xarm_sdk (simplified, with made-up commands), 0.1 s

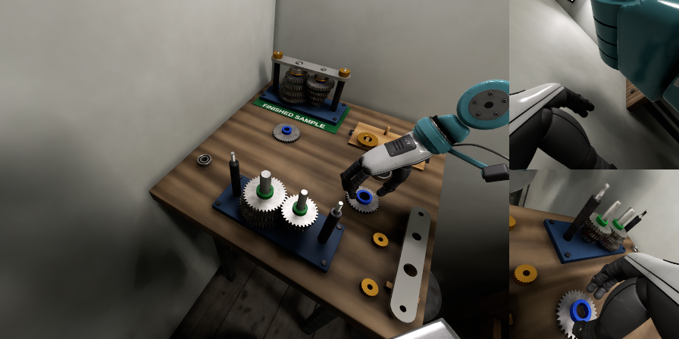R 382 -318 36, -1 0 -100, 31 95 0, 43, tips 15 18 124, 24 75 125, 7 76 125. L 151 361 206, 42 -23 -88, -77 42 -48, 96, tips 15 12 123, 21 -106 124, 4 -106 125. Base. Head -16 50. Camera 178 -21 432, 62 -18 -76, -27 -96 0
right.set_servo_cartesian([382.2, -317.9, 36.4, 180.0, -0.3, 162.0])
right.set_gripper_position(378)
right.move_thumb(14.6, 18.1, 124.1)
right.move_index(23.6, 75.4, 125.2)
right.move_middle(6.8, 76.0, 125.2)
left.set_servo_cartesian([151.2, 360.5, 205.7, -151.3, 0.2, -118.8])
left.set_gripper_position(850)
left.move_thumb(15.1, 12.0, 123.1)
left.move_index(21.2, -105.7, 124.2)
left.move_middle(4.1, -106.2, 125.3)
base.move(0.0, 0.0, 0.0)
head.move(-15.9, 49.8)

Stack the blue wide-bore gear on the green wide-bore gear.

right.set_servo_cartesian([383.1, -318.2, 32.4, 180.0, -0.3, 162.0])
right.set_gripper_position(353)
right.move_thumb(14.7, 20.1, 124.1)
right.move_index(23.6, 73.4, 125.2)
right.move_middle(6.8, 73.0, 125.2)
base.move(-0.1, -0.1, 0.0)
